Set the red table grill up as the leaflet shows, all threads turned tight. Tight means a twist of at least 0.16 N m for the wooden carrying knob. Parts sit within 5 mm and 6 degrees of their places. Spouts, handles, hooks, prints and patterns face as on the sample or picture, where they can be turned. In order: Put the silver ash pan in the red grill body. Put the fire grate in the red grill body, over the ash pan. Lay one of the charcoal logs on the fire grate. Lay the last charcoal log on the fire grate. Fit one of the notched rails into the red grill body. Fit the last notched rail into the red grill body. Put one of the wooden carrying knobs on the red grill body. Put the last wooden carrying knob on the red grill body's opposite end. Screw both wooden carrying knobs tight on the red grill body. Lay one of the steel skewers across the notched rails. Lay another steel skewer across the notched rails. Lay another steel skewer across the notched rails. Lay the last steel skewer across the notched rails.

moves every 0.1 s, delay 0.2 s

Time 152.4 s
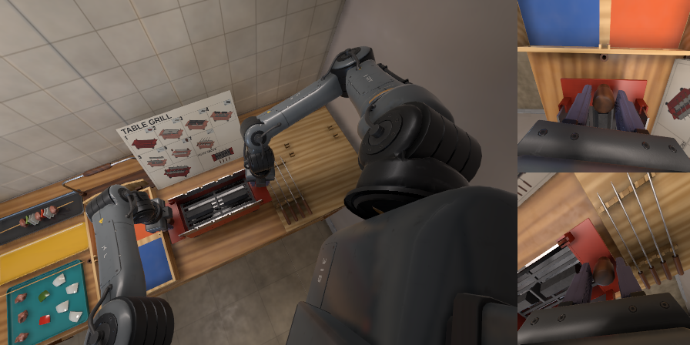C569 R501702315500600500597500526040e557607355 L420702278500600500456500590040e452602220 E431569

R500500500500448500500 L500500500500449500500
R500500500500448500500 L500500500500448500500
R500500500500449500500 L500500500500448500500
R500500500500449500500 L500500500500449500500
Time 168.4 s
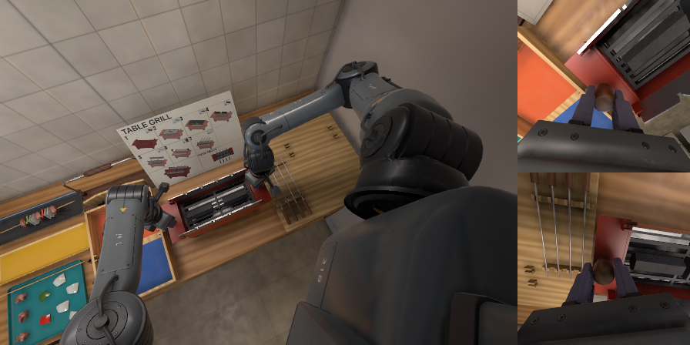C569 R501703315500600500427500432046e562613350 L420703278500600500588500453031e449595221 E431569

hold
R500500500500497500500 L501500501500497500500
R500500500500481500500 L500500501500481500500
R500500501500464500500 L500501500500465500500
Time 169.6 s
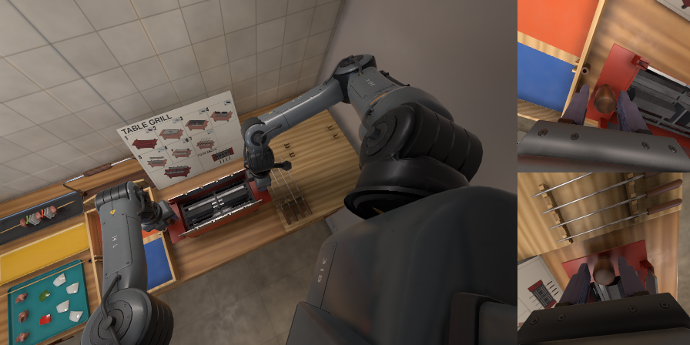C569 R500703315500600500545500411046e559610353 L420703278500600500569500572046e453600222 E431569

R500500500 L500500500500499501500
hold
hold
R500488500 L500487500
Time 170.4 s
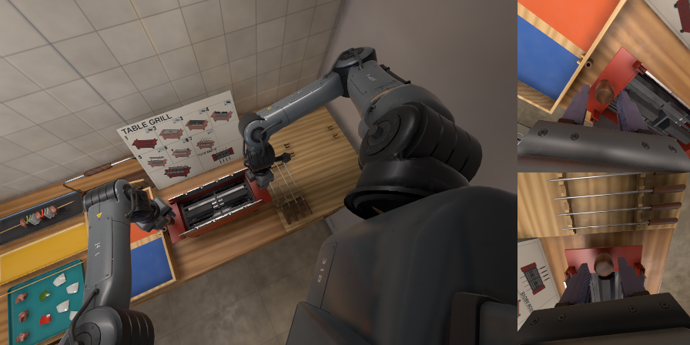C569 R501694315500600501554501416046e557605356 L420693279499600501564500577046e443596214 E431569

R510483520505487499500e502472511 L507490474507501505500
R514487526506486498500 L511496464507501506500
R515488531507486499500 L513498457508500506500
R515489532506486499500 L514498454509500506500
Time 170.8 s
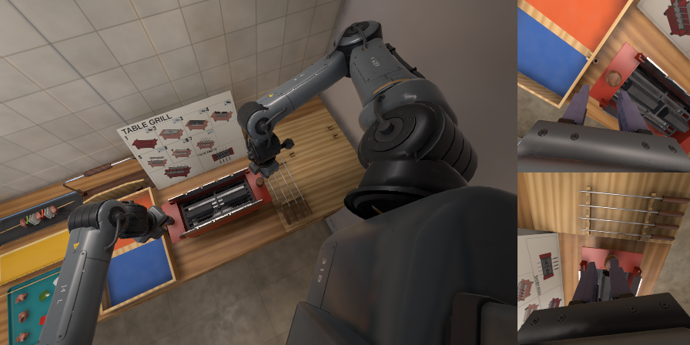C569 R504684323500600510569507428022e558593360 L422687268490599511564498577046e431596190 E431569

R516489532506485498500 L515497454510501507500
R515489532507485499500 L514497455510501507500
R515489531507486499500 L514497454509500507500
R512490527506488499500 L514497455509500507500
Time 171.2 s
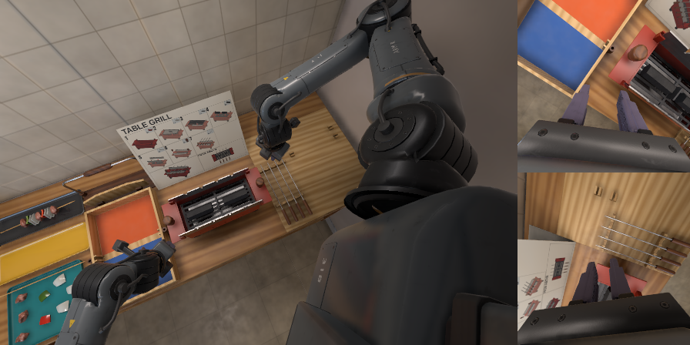C569 R511679338498598520584512447022e568581362 L428685247479594525565494576046e427598159 E431569

R509493520504490499500 L513497457508501506500
R505496511 L510497464507500505500
R501498504501499500500 L507498476505500504500
R500500501 L504500487503500502500
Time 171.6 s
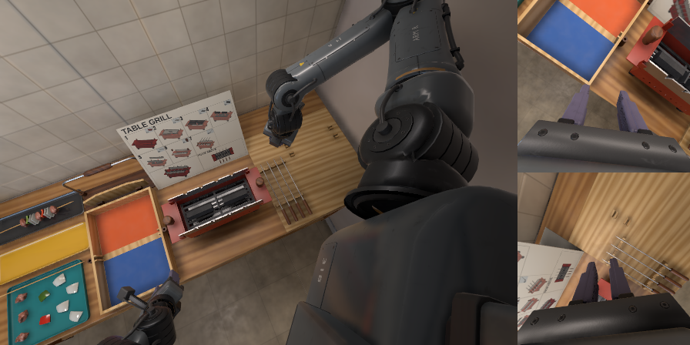C569 R515676347496597525591514460022e574572361 L434684228470588536565491575046e434597132 E431569

hold
L500500500
hold
hold
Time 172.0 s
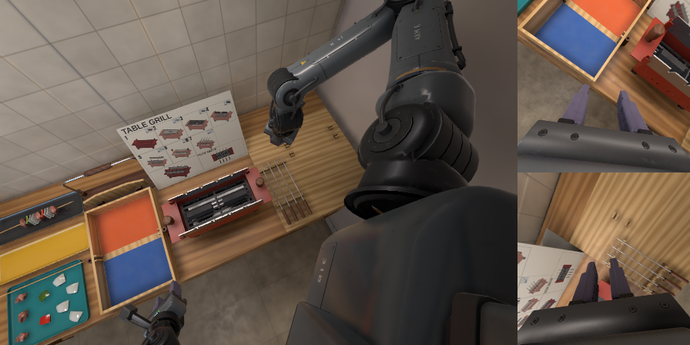C569 R515676347496597526591514460022e574572361 L435684225468587539565491575046e437597126 E431569

B497504502
B492511506
B485520511
B478528515
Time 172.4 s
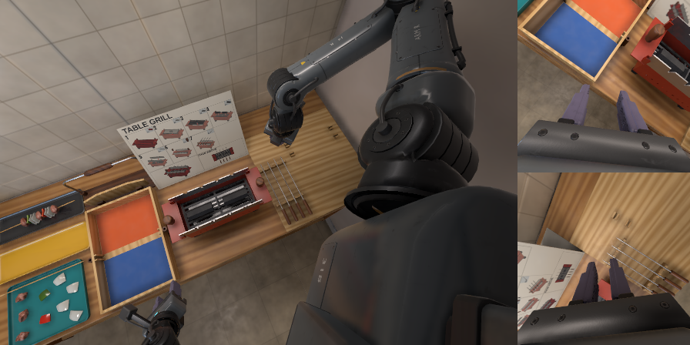C569 R515676345496597526591514461022e574572360 L435684223468587538565490575046e438597124 E431569

B472534518
B468540521
B464545524
B461548527
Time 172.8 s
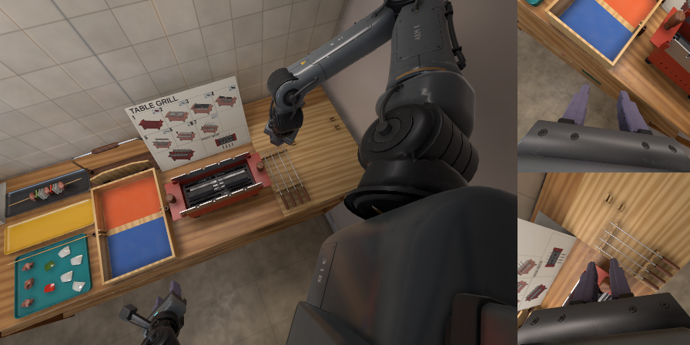C569 R514672344496597526591514461022e572567359 L434679222468587538565490576046e437593123 E431569

B460550528
B460550527
B460550527
B461548526
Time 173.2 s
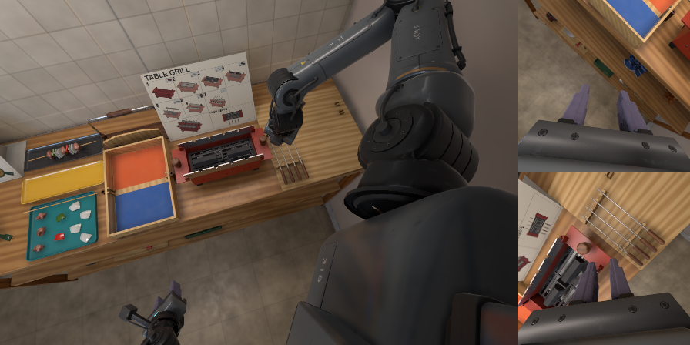C569 R514676341496597526591514461022e572571357 L435683218468587538564491576046e439596120 E431569

B465544524
B469539521
B474533518
B479526514
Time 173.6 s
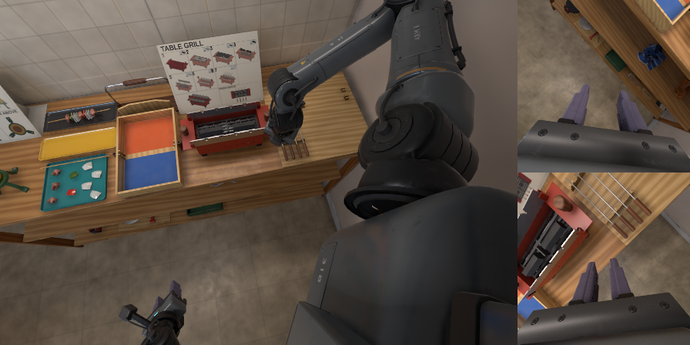C569 R516674344496597526591514461022e574569360 L436681222468587538565491575046e439594123 E431569

B485518510
B492510506
hold
hold
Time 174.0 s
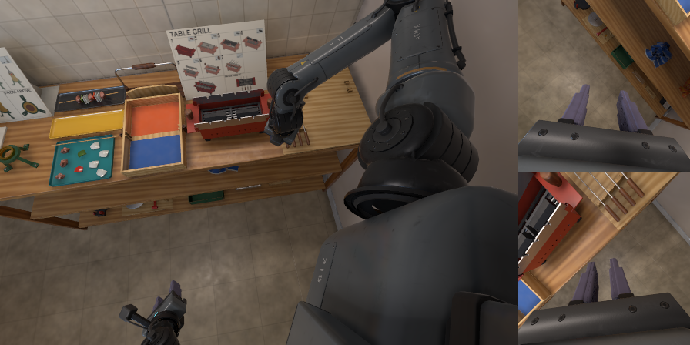C568 R515677352496597526590514459022e573573366 L434685230469587539566490575046e435598132 E431569

hold
hold
hold
R504508508502496499500
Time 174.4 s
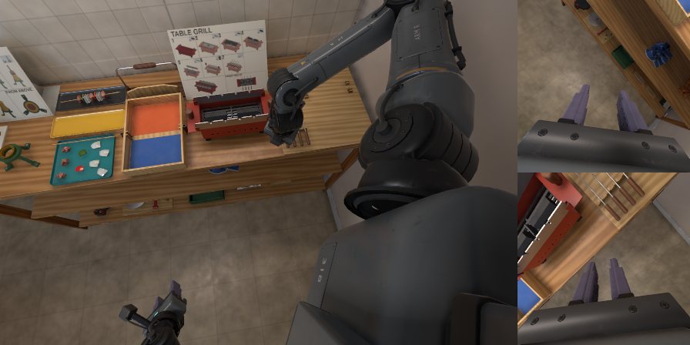C568 R515677353496597526590514459022e574573367 L433685232469587539566490574046e434598133 E431569

R508518516504492497500
R511524521506489496500
R512527525507486496500
R514528527507486496500
